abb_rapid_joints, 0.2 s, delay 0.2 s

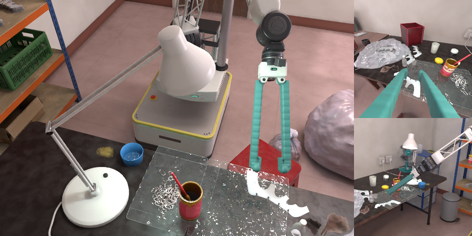R joints -41 14 115 109 -20 94, 832 504 826, 71 19 -68, 20 -98 -7, 54. Torso joints 100. Camera 1424 399 1578, -66 -21 -72, -30 95 0
MoveAbsJ [-41.4,14.0,115.4,108.9,-20.1,94.0], vmax, fine, tool0;
g_MoveTo 53.9;
Set_torso [99.7];

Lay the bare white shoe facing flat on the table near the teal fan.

MoveAbsJ [-42.6,22.1,103.9,129.8,-34.7,80.9], vmax, fine, tool0;
